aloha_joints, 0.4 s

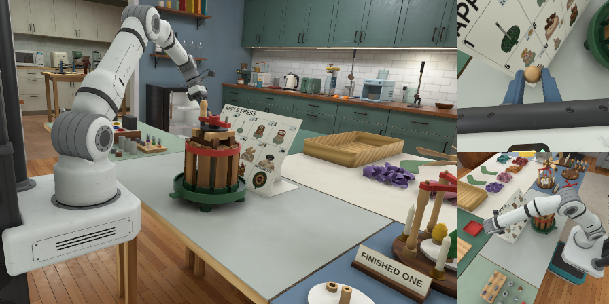R joints -35 37 76 -30 74 95, 623 263 228, 22 -43 -87, -78 -62 11, 24. Torso joints 409. Base. Camera -151 -797 428, 63 73 -26, 77 -63 7
[-0.611, 0.650, 1.328, -0.524, 1.283, 1.661, 0.22, 0.409, 0.000, 0.000, 0.000]

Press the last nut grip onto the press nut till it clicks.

[-0.480, 0.446, 1.524, -0.457, 1.342, 1.743, 0.14, 0.409, 0.000, 0.000, 0.000]
